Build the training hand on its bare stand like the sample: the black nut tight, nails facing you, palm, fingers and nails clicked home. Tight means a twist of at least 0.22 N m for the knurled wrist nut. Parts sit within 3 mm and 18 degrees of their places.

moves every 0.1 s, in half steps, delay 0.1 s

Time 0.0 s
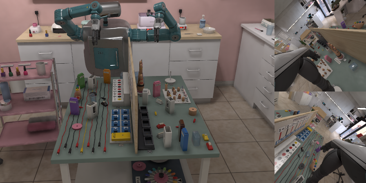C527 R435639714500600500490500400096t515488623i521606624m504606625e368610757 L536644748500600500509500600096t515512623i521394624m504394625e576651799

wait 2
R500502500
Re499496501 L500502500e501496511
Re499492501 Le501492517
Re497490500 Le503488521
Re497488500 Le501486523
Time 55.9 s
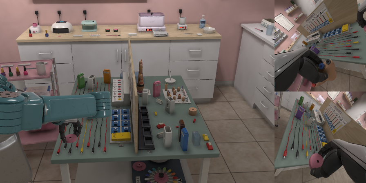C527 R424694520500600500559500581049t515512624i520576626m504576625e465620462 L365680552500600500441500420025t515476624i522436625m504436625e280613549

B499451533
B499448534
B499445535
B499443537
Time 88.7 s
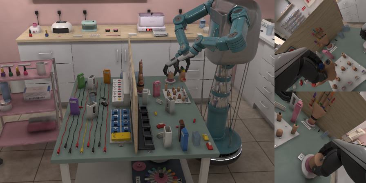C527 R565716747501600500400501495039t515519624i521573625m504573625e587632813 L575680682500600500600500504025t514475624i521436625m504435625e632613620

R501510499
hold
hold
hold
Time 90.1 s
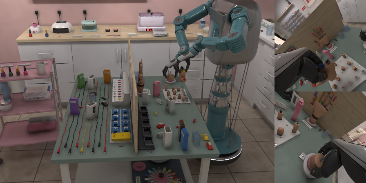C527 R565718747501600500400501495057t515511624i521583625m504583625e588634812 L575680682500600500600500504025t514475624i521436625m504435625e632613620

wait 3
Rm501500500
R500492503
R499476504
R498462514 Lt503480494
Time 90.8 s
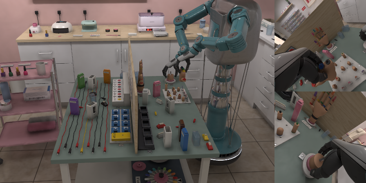C527 R565717747501600500400501495059t515510624i521583625m504584625e588633813 L575680682500600500600500504025t514475624i521436625m504435625e632613620

R494452534500502500500
R490448560500504500500e490458560
R487450582501508499500e493452577
R483454595501510499500e502454585
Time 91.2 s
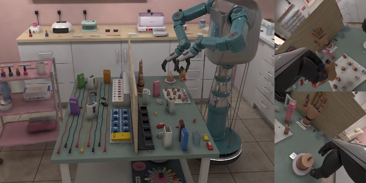C527 R564707756501600500400501497059t515510624i521583625m504584625e586627821 L575680682500600500600500504025t515475624i521436625m504436625e632613620

R485456599500512500500e511458590
R484458600500512500500e520458589
R482460602500514500500e528458586
R482464602500514500500e535460584
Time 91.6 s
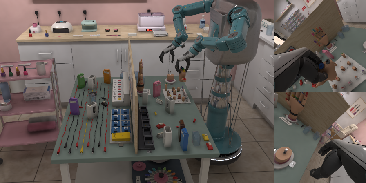C527 R560697777501600500400501506059t515510624i521583625m504584625e588618839 L575680682500600500600500504025t515475624i521436625m504436625e632613620

R482472605501514499500e540464578
R483482607501512499500e547468576
R483490607500512500500e553474570 Lt501481494i500511496
R484498603500512500500e552482559
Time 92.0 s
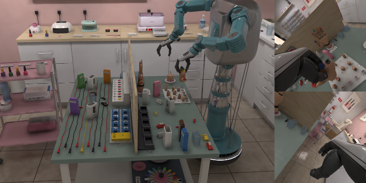C527 R557692799501600500401501515059t515510624i521583625m504584625e596610856 L575680682500600500600500504025t515475624i521436625m504436625e632613620

R485502593501508501500e547486547
R486502576501506501500
R491502559500504500500
R494502537
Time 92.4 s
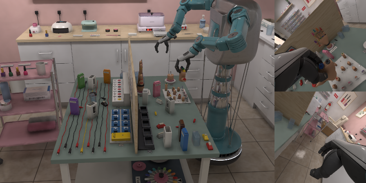C527 R554692817501600500402501521059t515510624i521583625m504584625e607607867 L575680682500600500600500504025t515475624i521436625m504436625e632613620

R497502519500502500500
hold
R500500500
hold
hold
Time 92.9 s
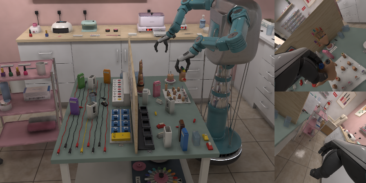C527 R553692820501600500402501522059t515510624i521583625m504584625e609607869 L575680682500600500600500504025t515475624i521436625m504436625e632613620

hold
B500498502
Lt500480494i500510497 B499492508
B499482518
B498472528
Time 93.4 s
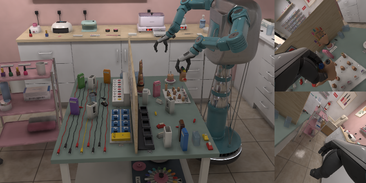C527 R552692820501600500402501520059t515510624i521583625m504584625e608607870 L576680683500600500600500506025t515475624i522436625m504436625e634613621

B498462537
B497454545
B497447552
B498441557
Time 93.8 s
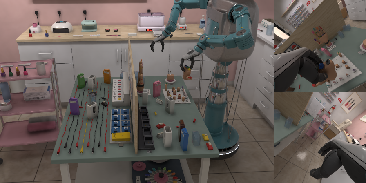C527 R545692824501600500400501508059t515510624i521583625m504584625e596607879 L585680690500600500598500518025t514475624i522436625m504435625e648613633

B498437561
B498434564
B498433566
B498434566
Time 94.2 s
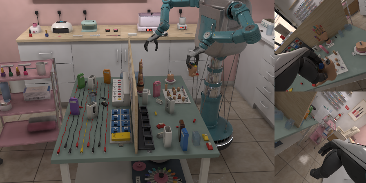C527 R531692828501600500401501489059t515510624i521583625m504584625e572607891 L596680704500600500593500536025t514475624i522436625m504435625e668613659

B498436564
B498439560
B498443555
B498450549
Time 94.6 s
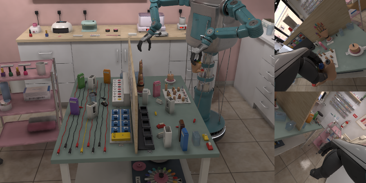C527 R517693828501600500404501471059t515510624i521583625m504584625e544607898 L605680719500600500585500553025t514475624i522436625m504435625e684613690

B498457542
B498466534
B498475525
B499485515
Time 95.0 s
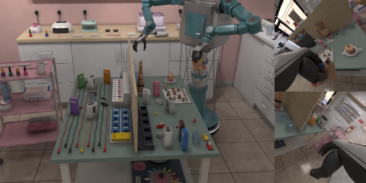C527 R509693827501600500409501459059t515510624i521583625m504584625e525607900 L608680730500600500578500563025t514475624i522436625m504435625e691613712

B500494506
B501496504
B504491509
B508484516
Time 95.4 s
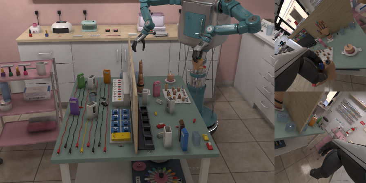C527 R507692826501600500410501457059t515510624i521583625m504584625e521607900 L609680731500600500576500565025t514475624i522436625m504435625e693613717

Lt502480495 B511476522
B514470529
B517464535
B520459540
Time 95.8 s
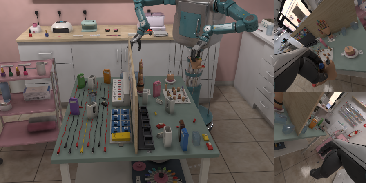C527 R497692821501600500413501450059t515510624i521583625m504584625e507607896 L606680734500600500571500570025t515475624i522436625m504436625e691613725

B522454544
B524450549
B527447553
B529444556
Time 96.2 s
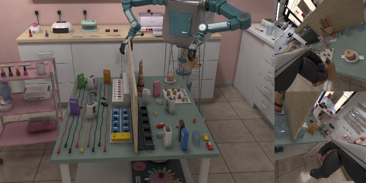C527 R480692810501600500421501439059t515510624i521583625m504584625e481607886 L600680739500600500560500580025t515475624i522436625m504436625e686613742

B530441558
B531438560
B532437562
B532437562
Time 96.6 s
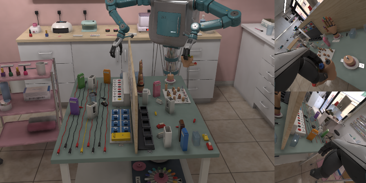C527 R460692792501600500434501425059t515510624i521583625m504584625e448607868 L591680744500600500545500589025t515475624i522436625m504436625e675613761

B532437562
B532438562
B531439561
B530441558
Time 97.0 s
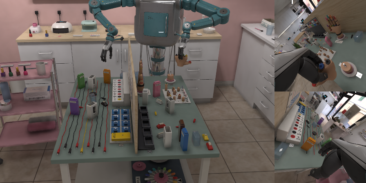C527 R443692769501600501449501414059t515510624i521583625m504584625e417606841 L581680747500600500527500596025t515475624i522436625m504436625e660613781

B528444555
B527448552
B525451548
B522455543
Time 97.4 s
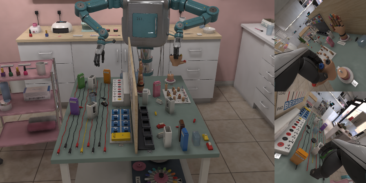C527 R432693747501600501464501407059t515510624i521583625m504584625e394606813 L572680749500600500511500599025t515475624i522436625m504436625e644613795

B519461539
B516466534
B513472528
B510478521
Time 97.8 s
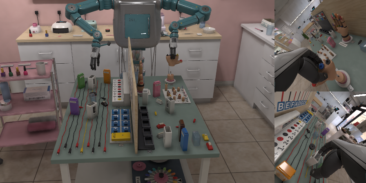C527 R427693731500600501475501403059t515510624i521583625m504584625e381606791 L565680748500600500499500600025t515475624i522436625m504436625e631613803

B507484515
B504490509
hold
hold
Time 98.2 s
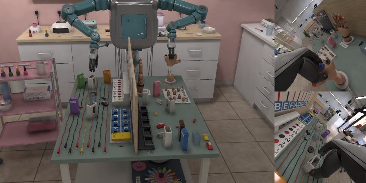C527 R425693726500600501479501402059t515510624i521583625m504584625e376607781 L563680748500600500495500600025t515475624i522436625m504436625e625613806

R500500482
R497502458
R496504432
R495506418
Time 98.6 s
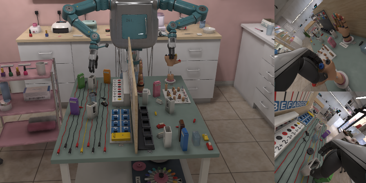C527 R425693720500600501479501402059t515510624i521583625m504584625e377607780 L563680748500600500495500600025t515475624i522436625m504436625e625613806

R496510408e543502455
R496522405499500501500e551508452
R495546415e555526455
R496570435e557546465
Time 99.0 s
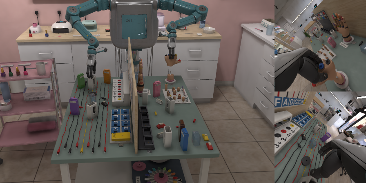C527 R424697701500600501479501402059t515510624i521583625m504584625e386607771 L563680748500600500495500600025t515475624i522436625m504436625e625613806

R496580465e548552479
R499578486e539550489
R500566500e528544495
R500546500e520532499
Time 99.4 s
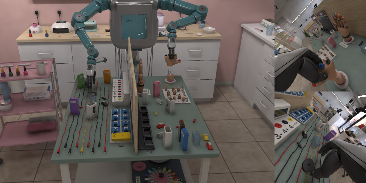C527 R424712694500600501479501402059t515510624i521583625m504584625e396617765 L563680748500600500495500600025t515475624i522436625m504436625e625613806

R499524501e510518501
Re504506501
hold
R500500500
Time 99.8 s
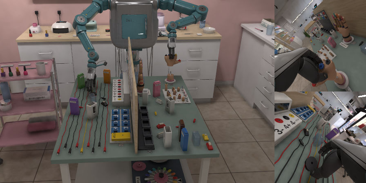C527 R424717694500600500479500402059t515510624i521583625m504584625e399621765 L563680748500600500495500600025t515475624i522436625m504436625e625613806

hold
R500508497
R501522496499502499500
R502534494 Lt503480494i499510498m500510496
R502538494
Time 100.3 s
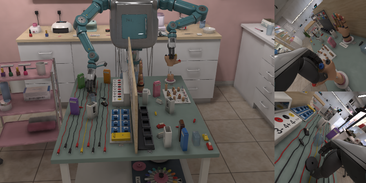C527 R424720694500600500478500402059t515510624i521583625m504584625e401625765 L563680748500600500495500600025t515475624i522436625m504436625e625613806

R501534496
R501528499
R500518500
hold
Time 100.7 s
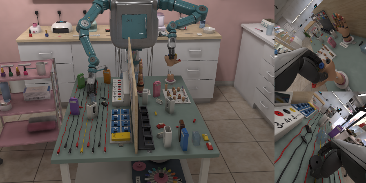C527 R424726693500600500478500402059t515510624i521583625m504584625e405629765 L563680748500600500495500600025t516475624i521435626m504436625e625613806

hold
Lt500480494i499511496m501509496
hold
hold
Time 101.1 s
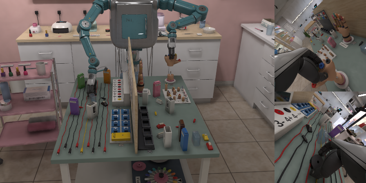C527 R424727693500600500478500402059t515510624i521583625m504584625e406629765 L563680748500600500495500600024t516475624i521435626m504436625e625613806

hold
hold
R499500499
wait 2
Lt499481495i500511497
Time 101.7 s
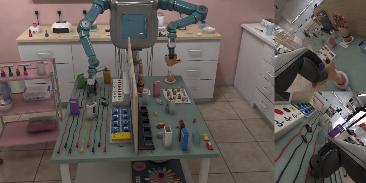C527 R424727693500600500478500402059t515510624i521583625m504584625e406629765 L563680748500600500495500600024t516475624i521435625m504436625e625613806

hold
Rt500503500i500497500m500497500
Rt500506500i500495500m500495500
Ri500495500m500495500
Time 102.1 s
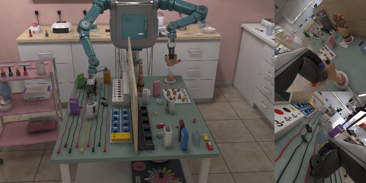C527 R424727693500600500478500402058t515510624i521583625m504583625e406629765 L563680748500600500495500600025t514475624i521436625m504436625e625613806

Rt500505500i500495500m500495500
Rt500504500i500495500m500495500
Rt500504500i500495500m500495500
R500502500t500501500i500499500m500499500
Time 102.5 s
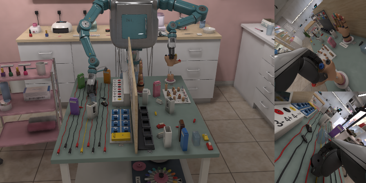C527 R424727693500600500478500402046t515515624i521576625m504577626e406629765 L563680748500600500495500600025t514476624i521436625m504436625e625613806

Rt500505499i500498499m500499499
R500504500t500509499i499496499
Rm500498499
Ri500495500m500497500
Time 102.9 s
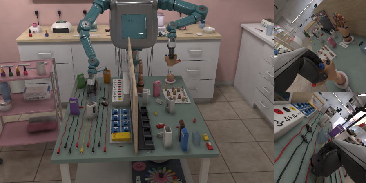C527 R424727693500600500478500402045t515516624i521575625m504577625e406630765 L563680748500600500495500600025t514476624i521436625m504436625e625613806

Lt501480494i500509497
hold
hold
R500484500
R500466500
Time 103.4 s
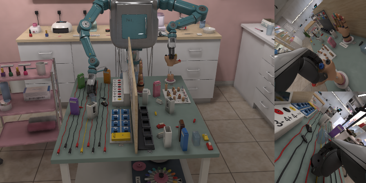C527 R424727693500600500478500402044t515516624i522575626m504576625e406630765 L563680748500600500495500600025t514475624i522436625m504436625e625613806

R500440500
R501424501
R501406501e455434500
R503396505500496500500e454428504
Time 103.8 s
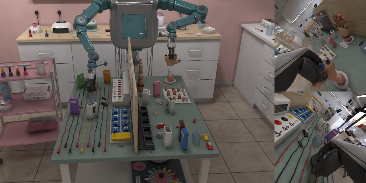C527 R424714693500600499478500402044t515516624i522575626m504577626e399622765 L563680748500600500495500600025t514475624i522436625m504436625e625613806

R510392516500480500500e447426515
R519396530500460500500e445428526
R531408546501444501500
R541422560501432501500
